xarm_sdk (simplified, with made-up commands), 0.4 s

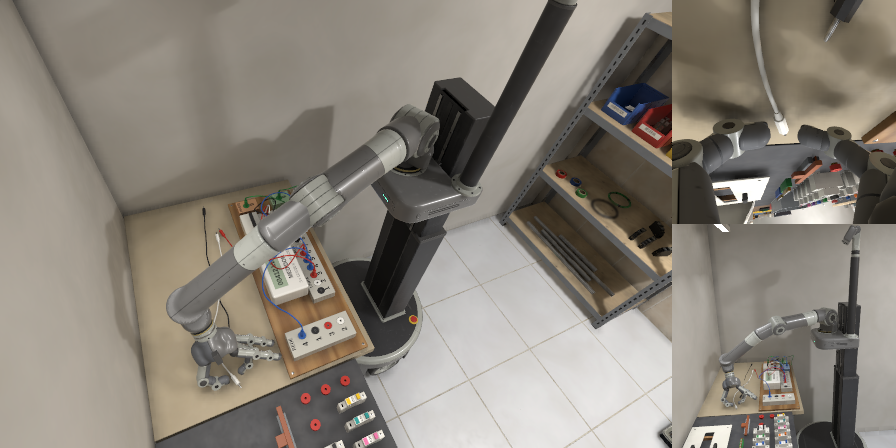R 693 307 877, -20 45 -87, -98 -13 16, 25, tips 0 -25 158, 30 125 157, 0 23 160, -30 124 157. Base. Camera 681 671 1952, -34 -55 -76, -90 41 11
arm.set_servo_cartesian([693.3, 307.4, 877.3, 169.7, 27.7, -87.2])
arm.set_gripper_position(140)
arm.move_thumb(0.0, -25.2, 157.8)
arm.move_index(30.3, 124.6, 156.6)
arm.move_middle(0.0, 23.3, 159.6)
arm.move_ring(-30.3, 124.3, 157.3)
base.move(0.0, 0.0, 0.0)

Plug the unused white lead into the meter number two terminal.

arm.set_servo_cartesian([693.7, 307.7, 867.7, 169.9, 27.7, -87.2])
arm.set_gripper_position(141)
arm.move_thumb(0.0, -25.0, 157.8)
arm.move_index(30.3, 124.7, 156.5)
arm.move_middle(0.0, 23.8, 160.3)
arm.move_ring(-30.3, 124.2, 157.4)
base.move(-0.2, 0.0, 0.0)
